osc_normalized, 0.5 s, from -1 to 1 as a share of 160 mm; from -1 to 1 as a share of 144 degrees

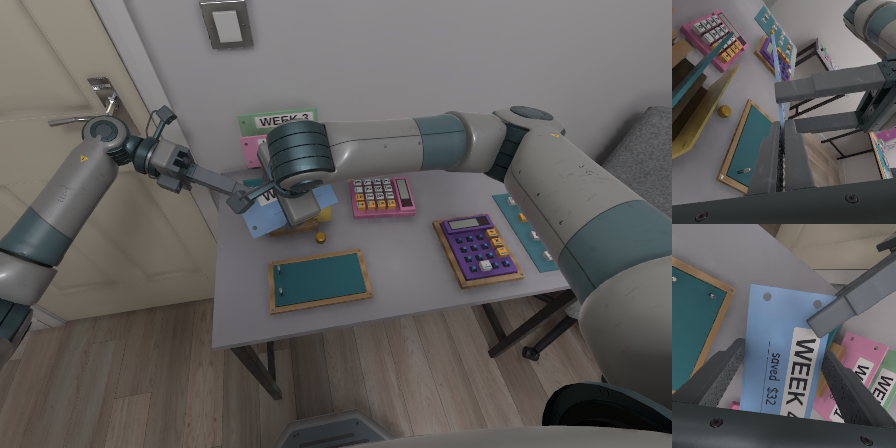R 562 23 177, 50 18 -85, 80 29 53, 91. L 578 76 189, -32 -87 -37, -49 -18 85, 4. Base. Head -10 53. Camera 130 -12 659, 60 -11 -80, -17 -98 0

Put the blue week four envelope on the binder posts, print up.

[-0.007, -0.004, -0.006, 0.000, 0.002, 0.000, -0.35, 0.034, 0.086, 0.034, 0.001, -0.001, 0.000, 0.54, 0.000, 0.000, 0.000, 0.000, 0.000]
